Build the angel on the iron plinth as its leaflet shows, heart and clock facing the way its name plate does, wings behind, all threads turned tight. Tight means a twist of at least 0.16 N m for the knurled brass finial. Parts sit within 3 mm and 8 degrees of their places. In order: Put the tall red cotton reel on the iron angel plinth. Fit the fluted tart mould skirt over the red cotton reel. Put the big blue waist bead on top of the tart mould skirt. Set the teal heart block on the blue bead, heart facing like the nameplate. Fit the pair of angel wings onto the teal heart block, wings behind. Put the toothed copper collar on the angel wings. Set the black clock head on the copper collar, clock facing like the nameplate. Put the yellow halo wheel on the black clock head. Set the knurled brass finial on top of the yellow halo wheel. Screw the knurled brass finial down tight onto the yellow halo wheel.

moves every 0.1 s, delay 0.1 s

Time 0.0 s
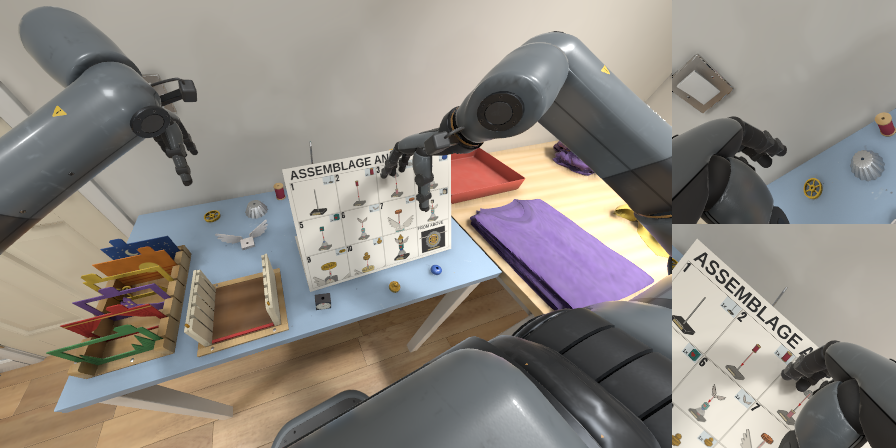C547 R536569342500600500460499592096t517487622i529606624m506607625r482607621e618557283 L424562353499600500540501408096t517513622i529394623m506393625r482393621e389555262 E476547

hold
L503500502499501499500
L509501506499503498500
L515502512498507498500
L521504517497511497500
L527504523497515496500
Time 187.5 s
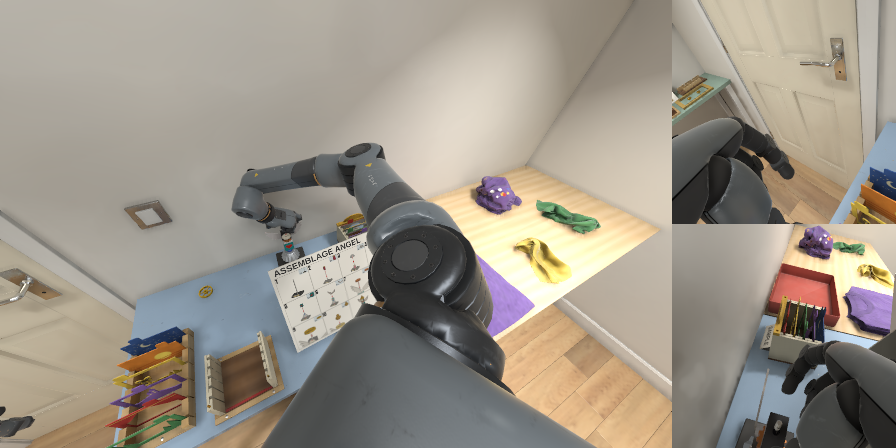C545 R453644396476591532596518522031t517514609i527579610m506544575r487541566e516561353 L370617260505596529600497492026t517483623i526425625m506457575r487460566e399556156 E445545

R489491489501492498500
R482497482501487498500
R475502474501482498500
R469506468502478498500
R466510464502476497500
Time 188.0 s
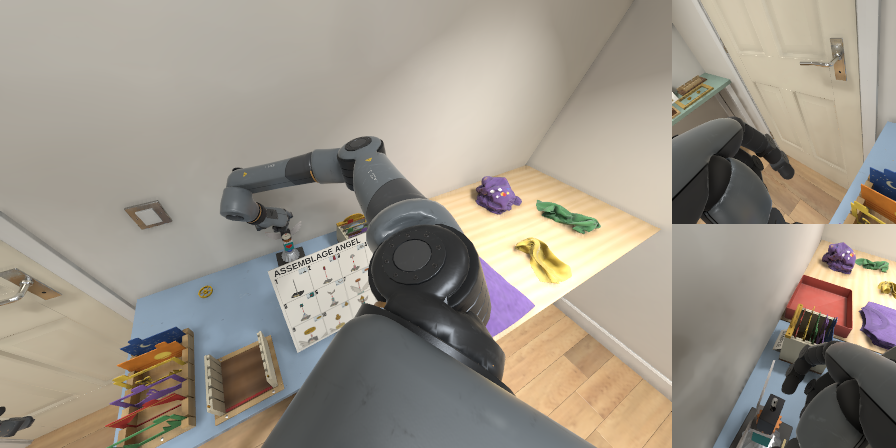C545 R446640388472592529590515541031t517514609i527579610m506544575r487541566e515559353 L370617260505596528600497492026t517483623i526425625m506457575r487460566e399556156 E445545

R464514463503475497500
R463517463503474498500
R464518463502475498500
R465519463502475498500
R466521462502474498500
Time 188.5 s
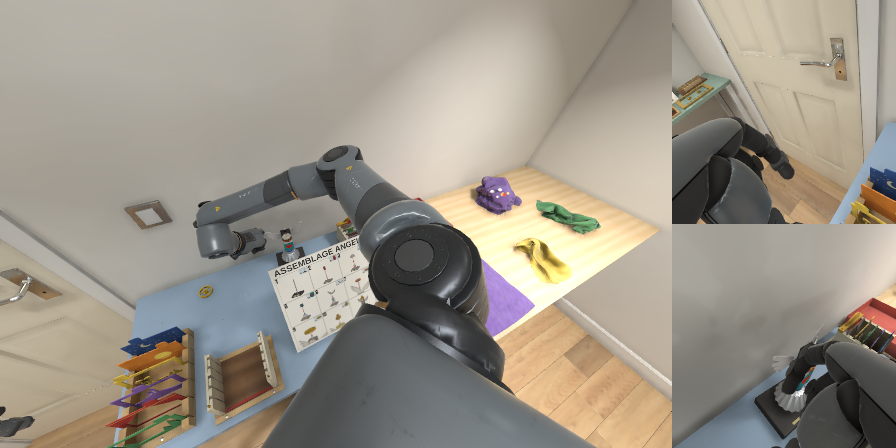C545 R426647368466592518563508578031t517514609i527579610m506544575r487541566e504563350 L371617260505596528600497492026t517483623i526425625m506457575r487460566e399556156 E445545

R468522464502475499500
R470521465501476500500
R474519468501478500500
R479515474501482499500
R485511480501486500500
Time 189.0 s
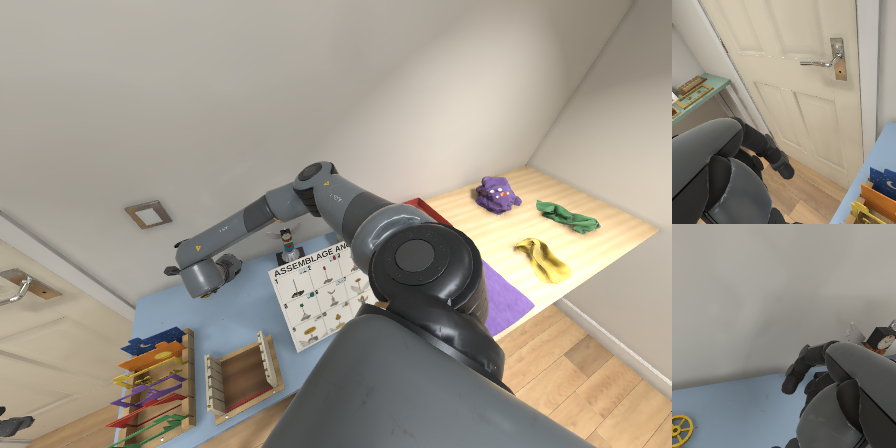C545 R409659348462593504522504598031t517514609i527579610m506544575r487541566e493568345 L371617260505596528600497492026t517483623i526425625m506457575r487460566e399556156 E445545

R489507486500491500500
R494504492500495500500
hold
R500500499
hold
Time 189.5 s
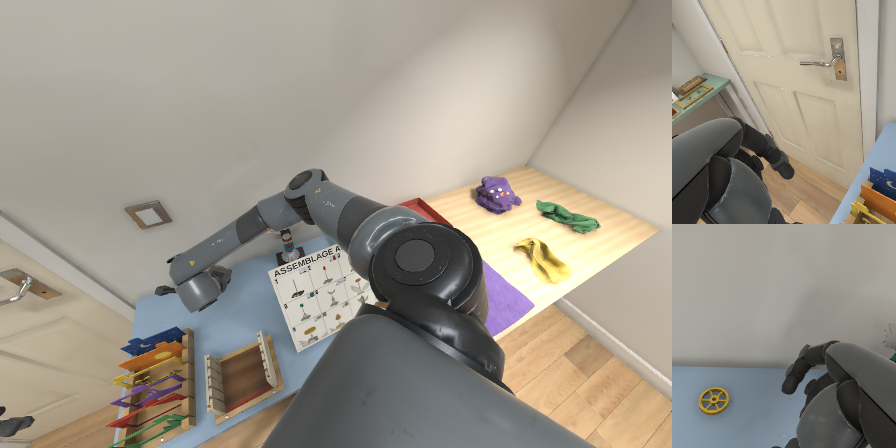C545 R403662341463593499506503600031t517514609i527579610m506544575r487541566e490570342 L371617260505596529600497492026t517483623i526425625m506457575r487460566e399556156 E445545

hold
B504500500
B515500500
B530500500
B542500501
B547500501
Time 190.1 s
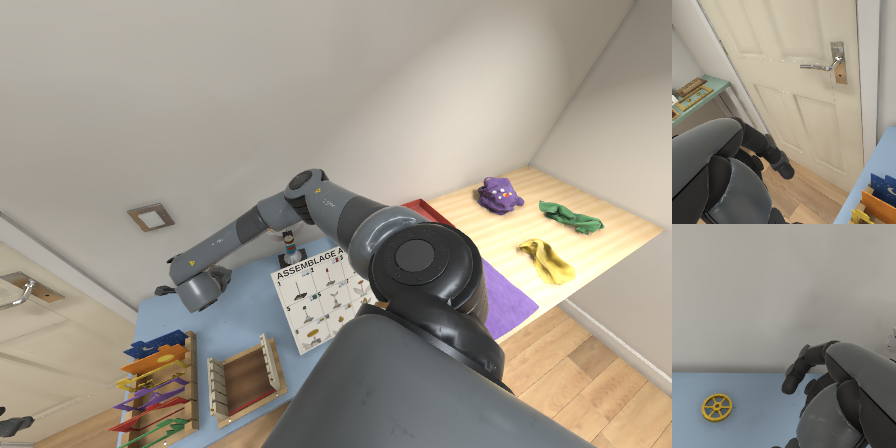C545 R402661342462592500506503600031t517514609i527579610m506544575r487541566e487571344 L370616261505596529600497492026t517483623i526425625m506457575r487460566e396557158 E445545

B546500501
B538500500
B525500500
hold
hold
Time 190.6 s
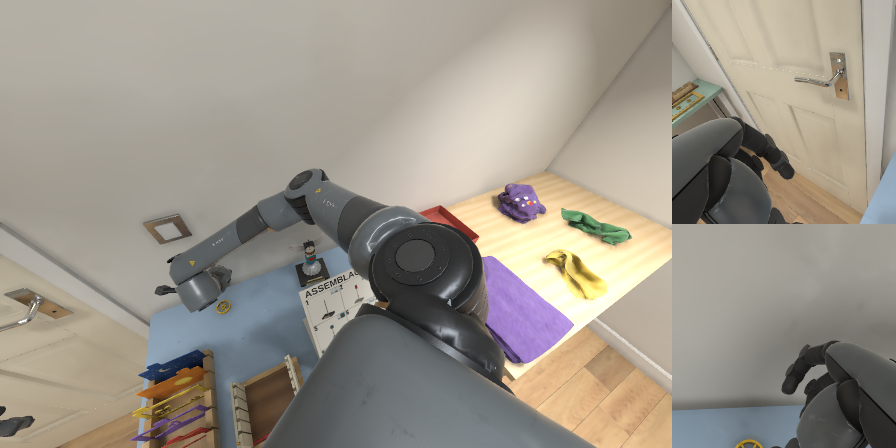C545 R405663341463593499507504600031t517514609i527579610m506544575r487541566e492570341 L371618260506596528600496492026t517483623i526425625m506457575r487460566e401556154 E445545

hold
hold
hold
hold
hold
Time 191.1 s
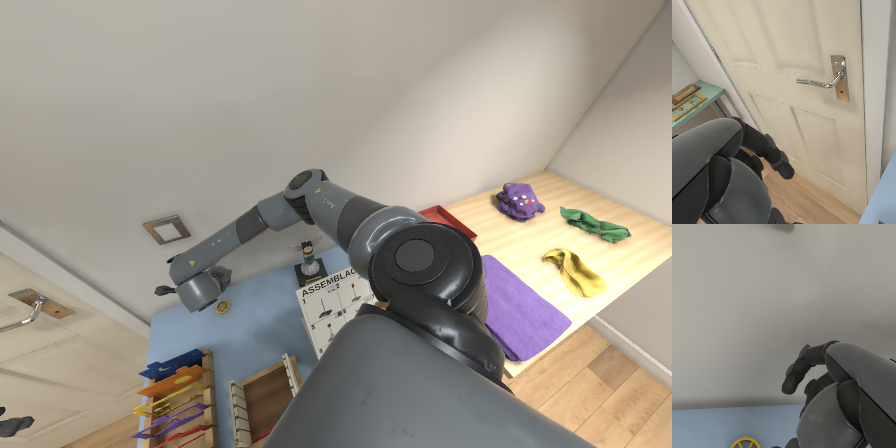C545 R403662342462593500506503600031t517514609i527579610m506544575r487541566e488570343 L370617260505596529600497492026t517483623i526425625m506457575r487460566e397557157 E445545

hold
hold
hold
R499506500t500496505i500504506
R496516501
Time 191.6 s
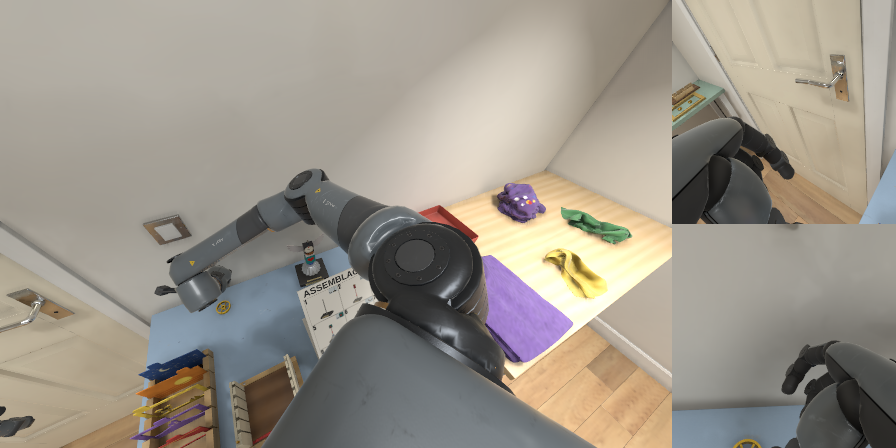C545 R403662342462593499506503600031t517514609i527579610m506544575r487541566e489570343 L370617260505596529600497492026t517483623i526425625m506457575r487460566e398557157 E445545

R495524500
R495528499
R495533499
R495535498
R495533498
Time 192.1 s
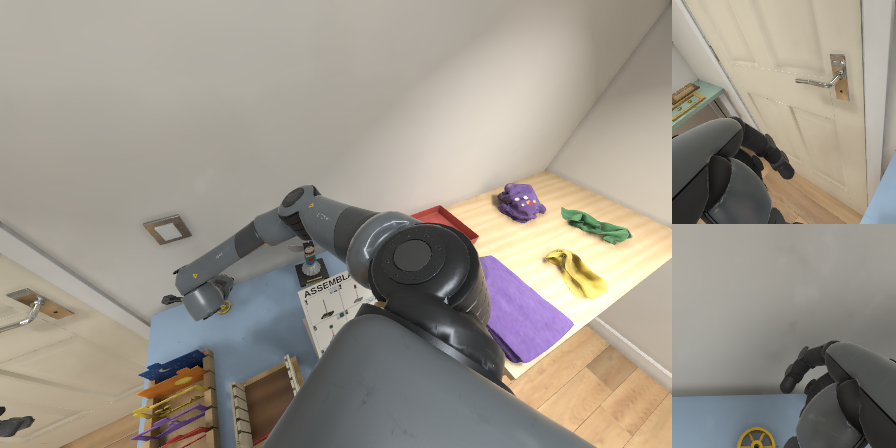C545 R401675341463593499507503600037t517510614i527583616m506544575r487541566e486578337 L371617260505596528600497492026t517483623i526425625m506457575r487460566e399556156 E445545

R495528499
R496521500
R498513500
R500506500500500501500
hold
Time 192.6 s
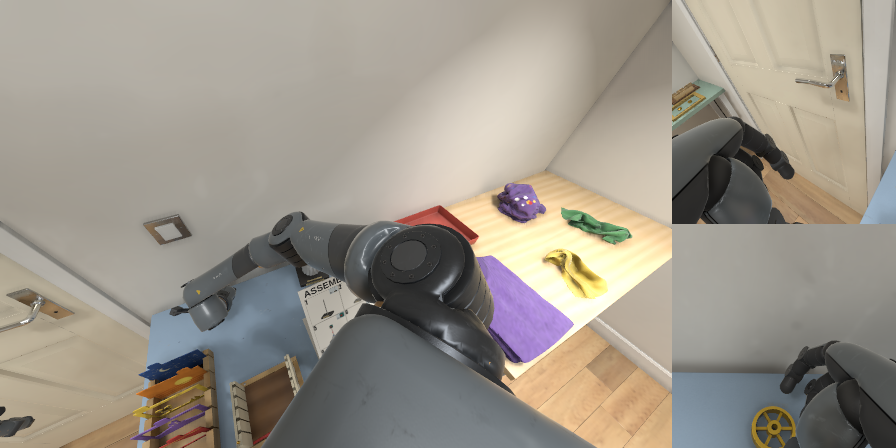C545 R399689340463593499507503600037t517510614i527583616m506544575r487541566e482587328 L371617260506596528600497492026t517483623i526425625m506457575r487460566e399556156 E445545

hold
hold
hold
hold
R499505502e492498494
R499512504e489500489
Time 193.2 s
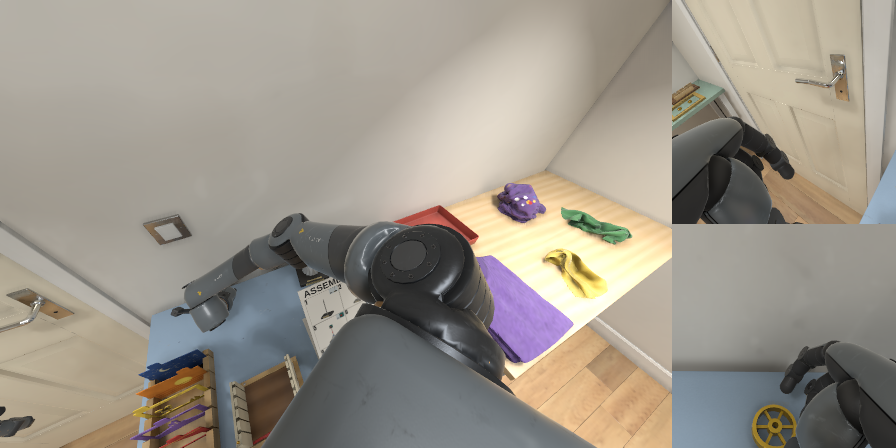C545 R399690341462593499507504600037t517510614i527583616m506544575r487541566e482587328 L371617260506596529600497492026t517483623i526425625m506457575r487460566e399556156 E445545

R498516506
R498517508
R499515506
R500512502501501500500
R501506500
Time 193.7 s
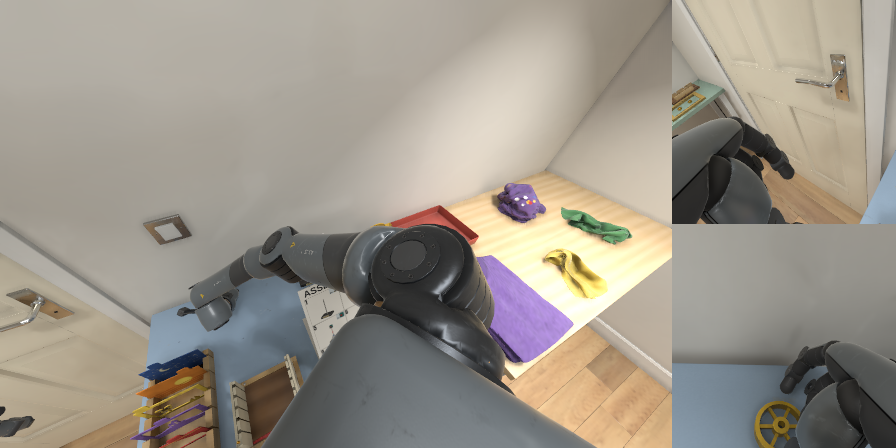C545 R398697344462593499507504600037t517510614i527583616m506544575r487541566e478591320 L371617260506596528600497492026t517483623i526425625m506457575r487460566e399556156 E445545

hold
hold
hold
Rt500502499i500499500
R500501501t500504500i500496500m500500499r500500499
R500502501t500507499i499493499m500500497r500500497
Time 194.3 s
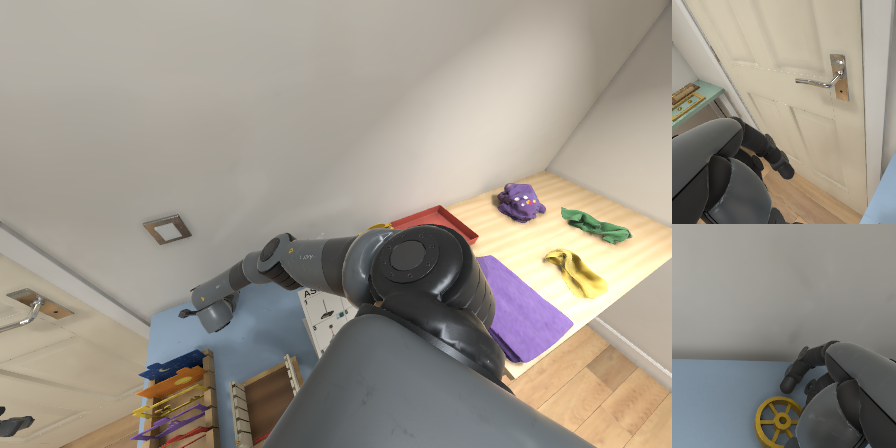C545 R398699344462593500507503600035t517511613i527582616m506544575r487541566e477592318 L370617260505596529600497492026t517483623i526425625m506457575r487460566e399556156 E445545

R500502500t500507500i499493499e496499496
R500500500m500500497r500500497e500499501
Rt500504500i500497499m500500497r500500497e503501502
Rt500503499m500500497r500500497
Rm500500497r500500497
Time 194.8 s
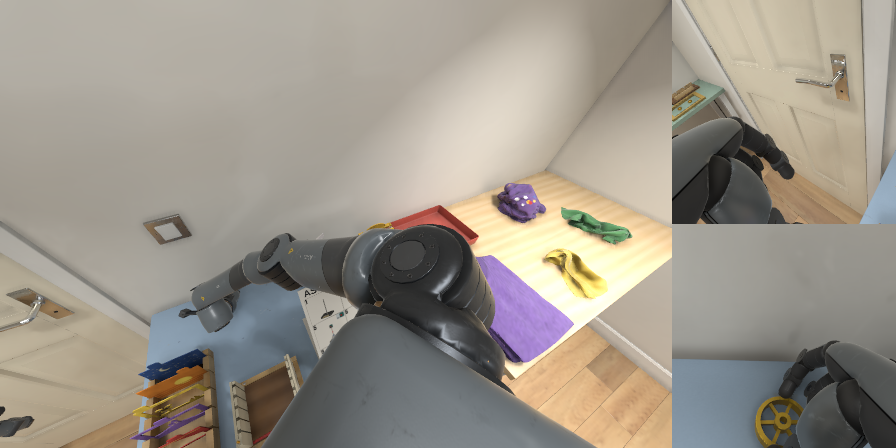C545 R398699344462593500507503600027t517516613i526576615m506544570r487541562e477592318 L371617260506596529600497492026t517483623i526425625m506457575r487460566e399556156 E445545

Ri500498499m500500497r500500497
Rm500500497
Rm500500497r500501498
Rm500500497
R501501500t501503499i500497499m500501498r500501499
Rr500501499
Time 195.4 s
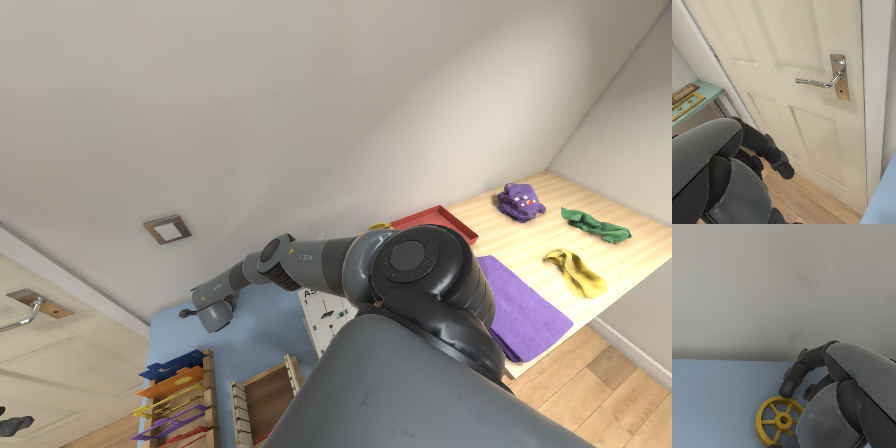C545 R398699344462593500507503600027t517517613i527576614m506544564r487542557e477592318 L371617260506596529600497492026t517483623i526425625m506457575r487460566e399556156 E445545

Rm500501499
R500501500
hold
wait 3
Rt501503499
hold
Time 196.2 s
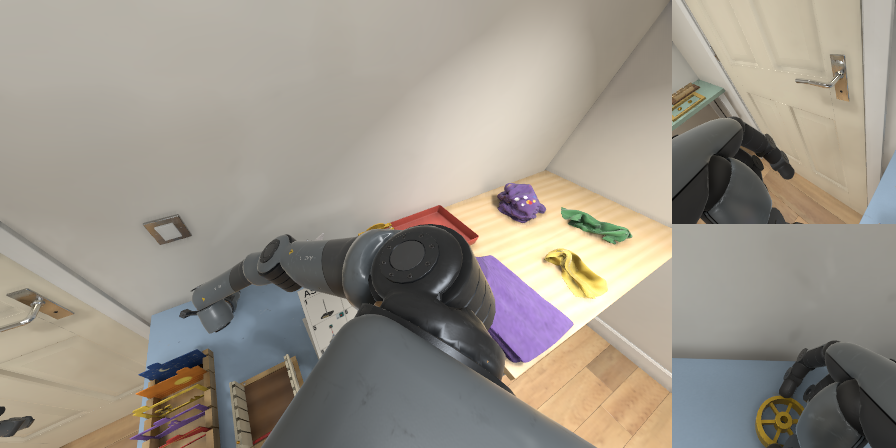C545 R398700344462593500507503600028t517517612i527576613m506545563r486543557e477593318 L370617260505596529600497492026t517483623i526425625m506457575r487460566e399556156 E445545

hold
R502494501i500497499
R505487502t500503499e502484518
R512482506i500498499
R520478508
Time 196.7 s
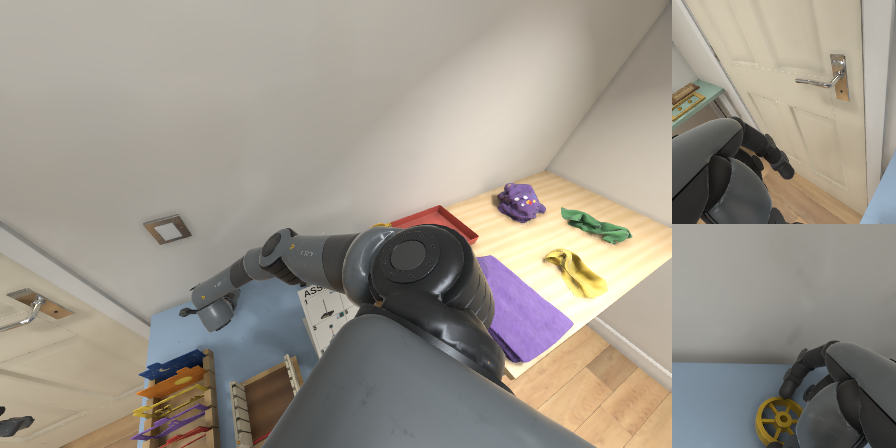C545 R399697344462593500507503600026t518518611i526575613m506545563r486543557e478590322 L371617260506596529600497492026t517483623i526425625m506457575r487460566e399556156 E445545

R528474511
R534472512499501500500i500498499
R538470514
R539469514500501500500
R539468514
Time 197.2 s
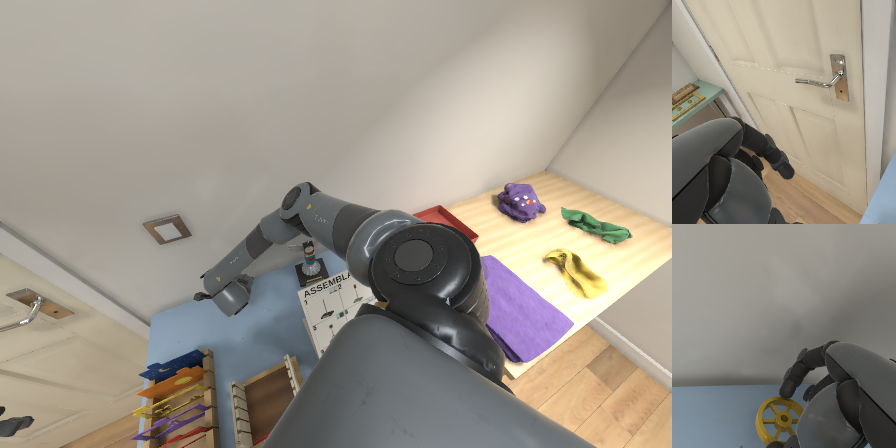C545 R415683350462592500508503600026t518518611i526575613m506545563r486543557e489574340 L370617260506596529600497492026t517483623i526425625m506457575r487460566e399556156 E445545

R538466514
R537465514500500499500
R537466514
R537465515
R537465515
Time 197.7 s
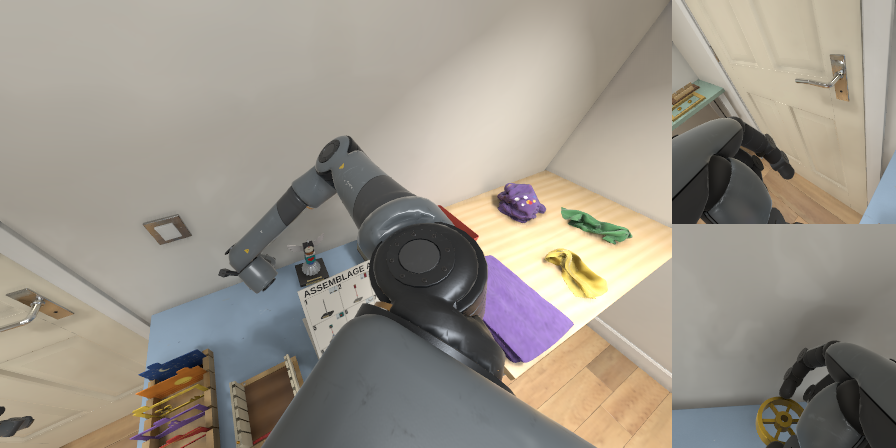C545 R435665357462593501509503600026t518518611i526575613m506545563r486543557e508556352 L371617260506596529600497492026t517483623i526425625m506457575r487460566e399556156 E445545

R538466515
R538468516
R539470517
R541472518499501500500
R543477519
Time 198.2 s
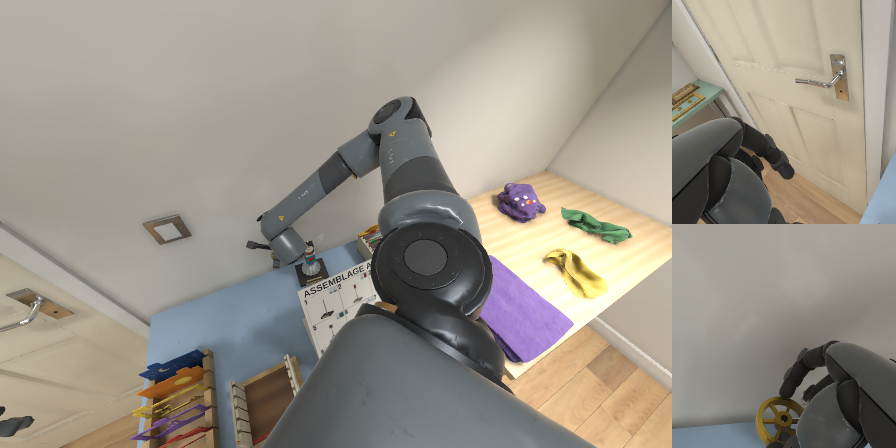C545 R456647365462593501509502600026t518518611i526575613m506545563r486543557e533541353 L371617260506596529600497492026t517483623i526425625m506457575r487460566e399556156 E445545

R544482521500501500500
R543488521500502500500
R539493520500503500500
R533498517500503499500
R526501514500503499500
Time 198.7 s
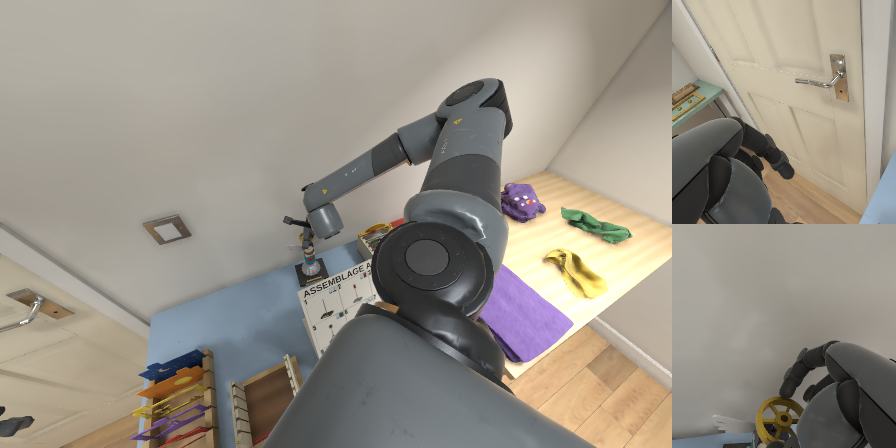C545 R478638376462593502512503599026t518518611i526575613m506545563r486543557e557533344 L370617260506596529600497492026t517483623i526425625m506457575r487460566e398556156 E445545

R518503510
R513503507500502500500
R507501504
hold
hold
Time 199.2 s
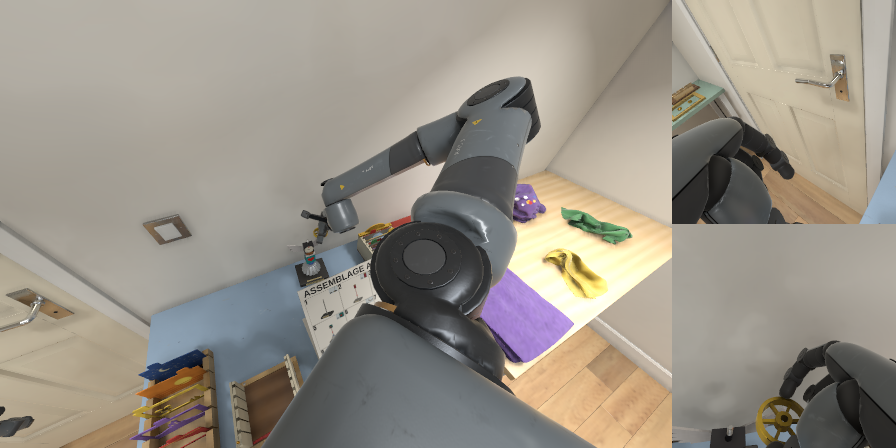C545 R488639381463593503516503599026t518518611i526575613m506545563r486543557e563532341 L370617260505596528600497492026t517483623i526425625m506457575r487460566e399556156 E445545

hold
hold
R494500499501500500500
R488501498503500500500
R483501497505500499500
R481501497505500499500
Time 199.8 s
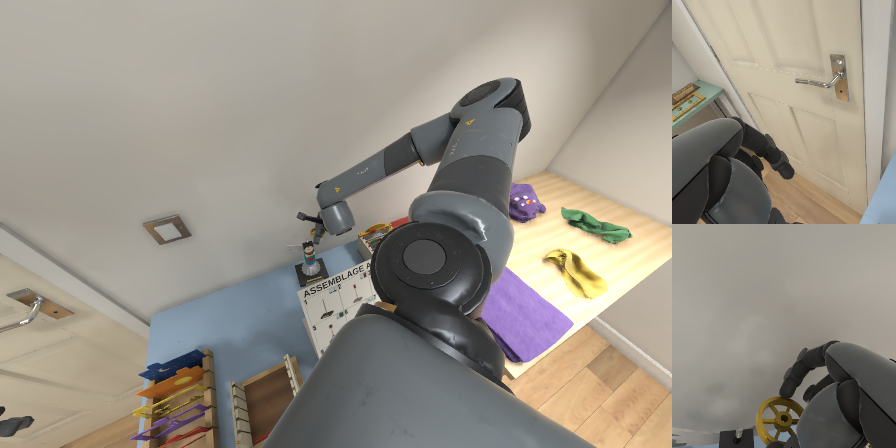C545 R484639381463593506516500599026t518518611i526575613m506545563r486543557e560533342 L370617260505596529600497492026t517483623i526425625m506457575r487460566e398556156 E445545

R480502497505500500500
R483503498505500500500
R488506498504500500500
R494509499
R498510499501500500500
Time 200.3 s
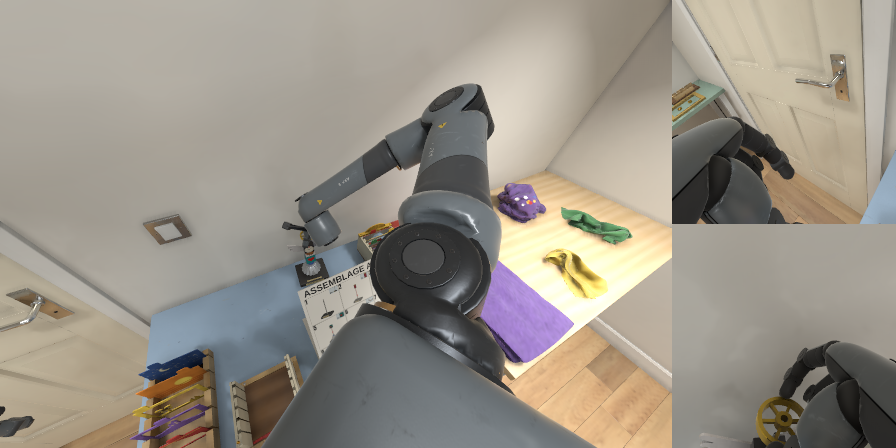C545 R476641380463592513516492598026t518518611i526575613m506545563r486543557e551536348 L371617260505596528600497492026t517483623i526425625m506457575r487460566e399556156 E445545

R499508499
R500505500
hold
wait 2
R501501500
R501503500501500500500
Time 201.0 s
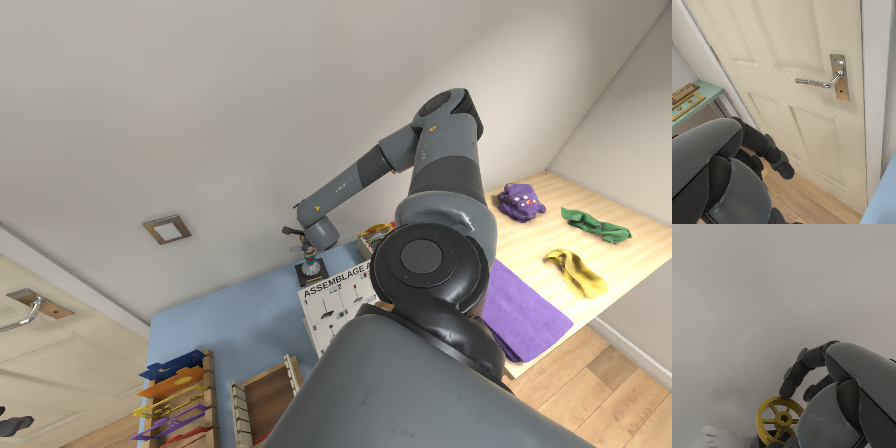C545 R476644380463592514516492598026t518518611i526575613m506545563r486543557e548538349 L370617260505596529600497492026t517483623i526425625m506457575r487460566e399556156 E445545

R500504500t501502500
R500504500
R500504500
R500505499
R500504499
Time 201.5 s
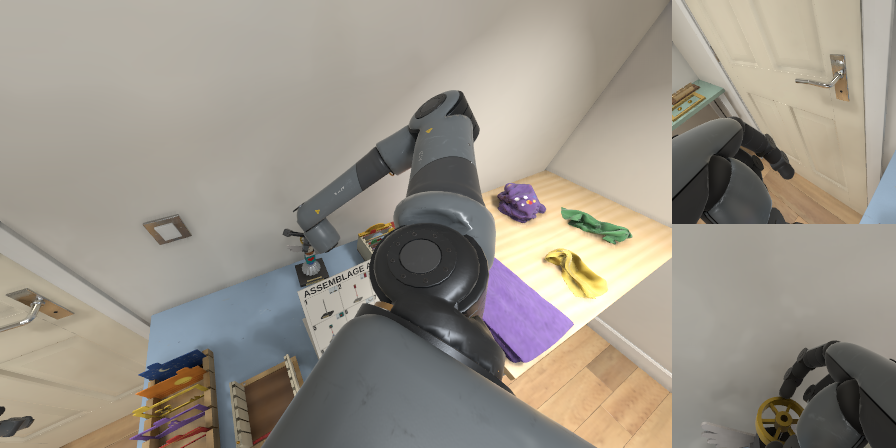C545 R476646380463592514516491598026t518518611i526575613m506545563r486543557e547539350 L371617260505596528600497492026t517483623i526425625m506457575r487460566e399556156 E445545

R500503500e493499502
R500503500e494499502
R499503500e497501501
R500503500
R500502500
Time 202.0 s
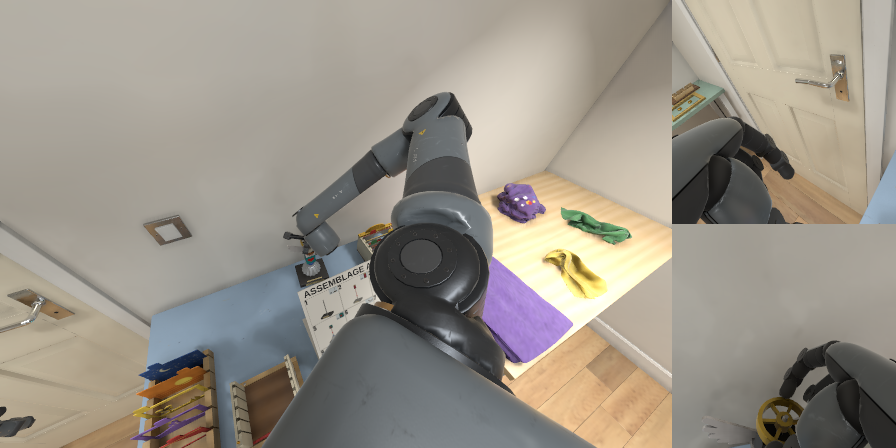C545 R476649380463592514516491598026t518518611i526575613m506545563r486543557e545540351 L370617260506596529600497492026t517483623i526425625m506457575r487460566e399557156 E445545

hold
R500501500
hold
hold
hold
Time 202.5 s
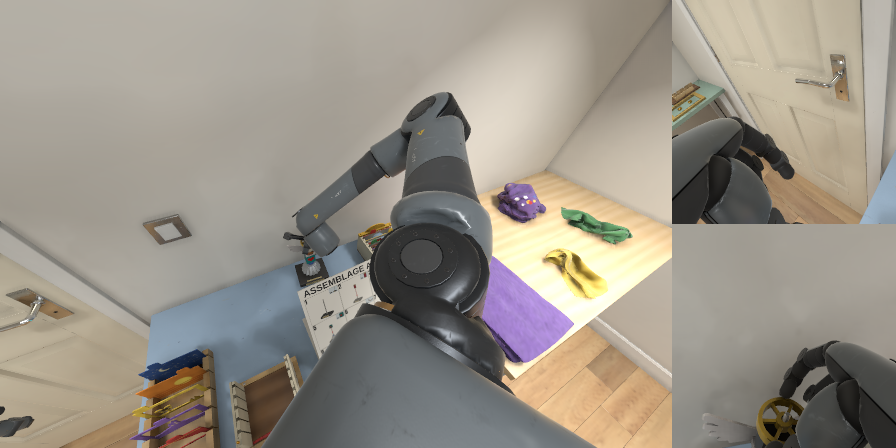C545 R476649380463592514516491598026t518518611i526575612m506545563r486543557e544540351 L370617260505596528600497492026t517483623i526425625m506457575r487460566e399556156 E445545

R500501500t499502499
R500503500
R500504499
R500503499i500498499
R500502500
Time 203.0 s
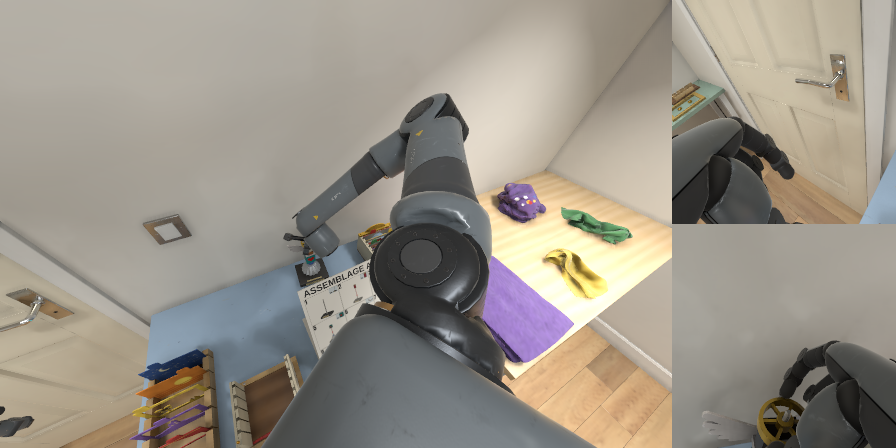C545 R476650380463592514516491598026t517518610i526575613m506545563r486543557e544540351 L370617260505596529600497492026t517483623i526425625m506457575r487460566e399556156 E445545

hold
hold
hold
Rt500501500i500499500
Rt500500501i500500501
Rt500499502i500501502
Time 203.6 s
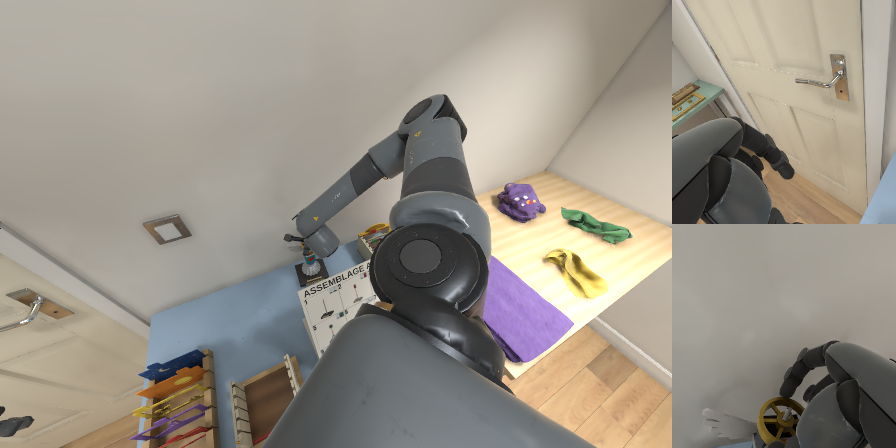C545 R476651380463592514516491598026t517518610i527576612m506545563r486543557e543541351 L371617260505596529600497492026t517483623i526425625m506457575r487460566e399556156 E445545

Rt500498503i500501503
R500497500i500501502
R500492500
R500486499t500499501i500501500m500499502r500499502
R500482499t500497500i500503500m500499505r500499505
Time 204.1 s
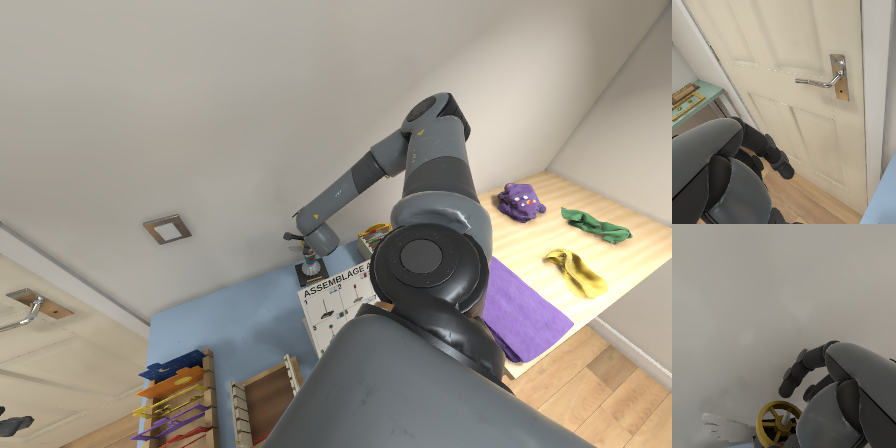C545 R476649380463592514516491598029t517516613i527577615m506545563r486543557e545540351 L371617260506596528600497492026t517483623i526425625m506457575r487460566e399556156 E445545

R501482500t500496500i500504500m500500506r500499505
R501485500t500496500i500504500m500500506r500499506
R500491500t500497500m500500506r500499505
Rt500498500m500499505r500499504
hold
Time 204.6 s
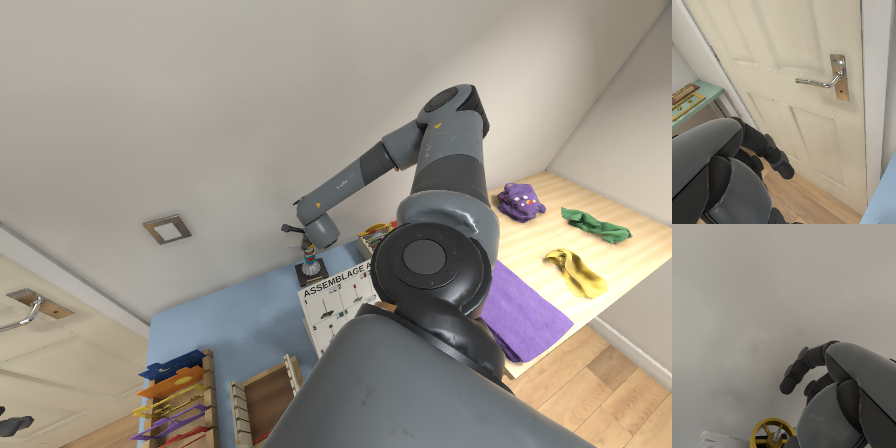C545 R476641380463592514516491598035t517511614i527582615m506544572r487540565e550536348 L370617260505596529600497492026t517483623i526425625m506457575r487460566e398556156 E445545

Rt500499500
hold
Rt500499501i500502501m500500501
Rt500495505i500507506m500501512
Rt500487509i501515509m500511532
Rt500482507i501516507m500540545
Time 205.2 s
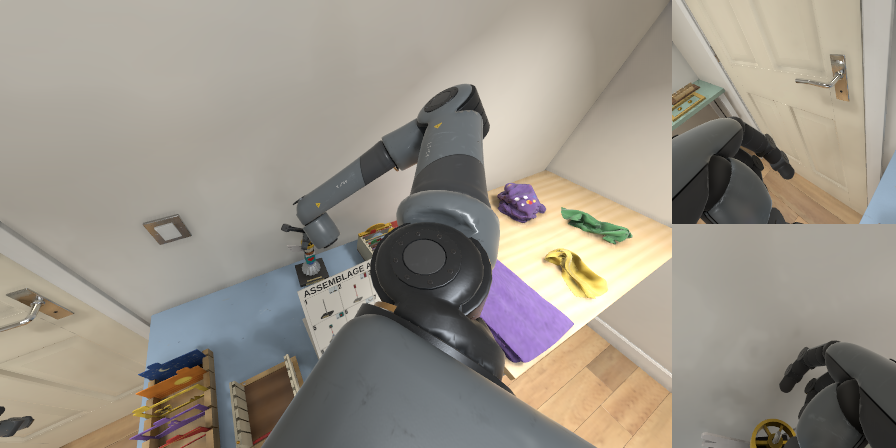C545 R476641380463592514516491598042t517507617i527588620m506543582r487540566e550536348 L370617260505596529600497492026t517483623i526425625m506457575r487460566e399556156 E445545

Rt500483503i501512503m500560536
Rm500545516
Ri500505499m500526501
Rm500511499
R500499500
